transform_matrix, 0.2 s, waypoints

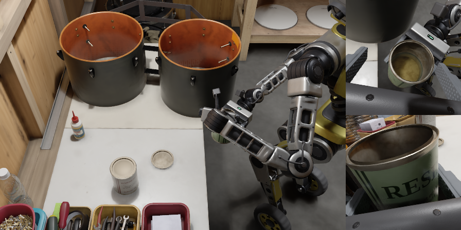R 226 384 60, -4 98 -17, 100 4 0, 90. L 231 406 163, 39 -64 -66, -86 -51 -1, 110. Camera -286 1159 1164, 47 -47 -75, -70 -71 0
right matrix: -0.009 0.999 -0.036 0.226 0.172 0.037 0.984 0.384 0.985 0.002 -0.173 0.060; gripper: 0.090
left matrix: 0.333 -0.859 0.389 0.231 -0.569 -0.512 -0.643 0.406 0.752 -0.007 -0.660 0.163; gripper: 0.110

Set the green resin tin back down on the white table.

right matrix: -0.010 0.999 -0.035 0.226 0.170 0.036 0.985 0.384 0.985 0.004 -0.171 0.060; gripper: 0.080
left matrix: 0.304 -0.859 0.412 0.222 -0.512 -0.512 -0.690 0.385 0.803 -0.001 -0.595 0.166
